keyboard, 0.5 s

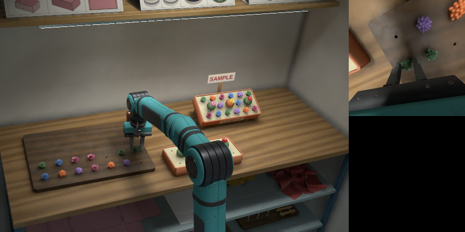R -49 1147 1521, 0 100 0, -97 0 -23, 31. Base. Camera 1190, 5 54 84, 100 -10 0

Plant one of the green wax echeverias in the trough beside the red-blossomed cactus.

> d68 r60 w16 x3
